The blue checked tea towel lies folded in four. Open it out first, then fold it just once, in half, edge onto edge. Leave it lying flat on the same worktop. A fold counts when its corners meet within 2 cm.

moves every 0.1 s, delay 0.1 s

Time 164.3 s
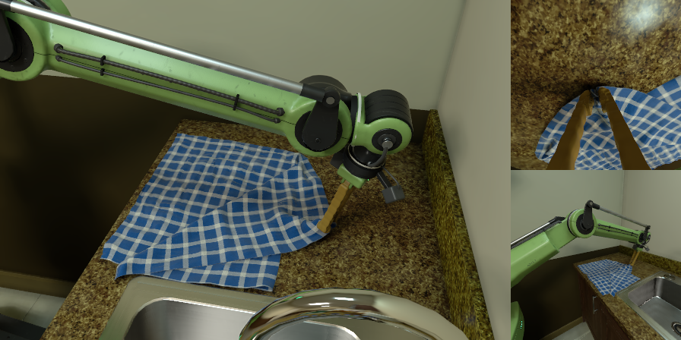C536 R533650418479596517439501421007e408557424

R484469517495503493500
R483468518495503492500
R481465521495503492500
R479464523495503492500
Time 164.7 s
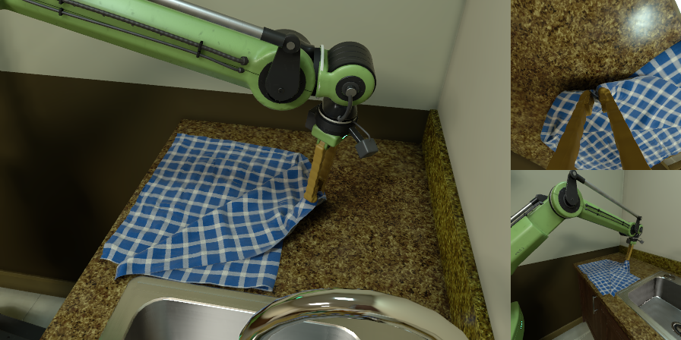C536 R526637426490599511436502424007e395536430

R477462524495504491500
R475462526495504490500
R474462527495504490500
R474462528495504490500
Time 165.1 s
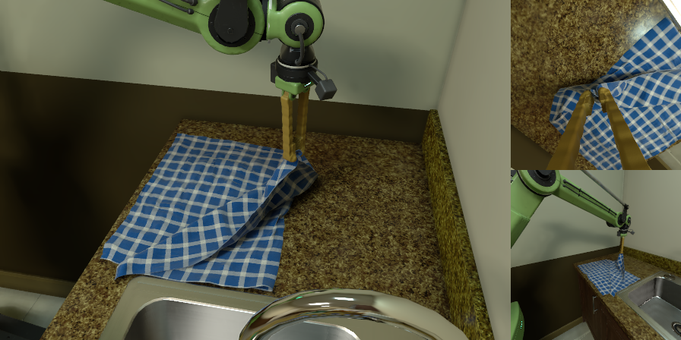C536 R516621436505600503432505427007e377517437

R473463528495504490500
R472464529495503490500
R472469530496503490500
R471476531496504489500
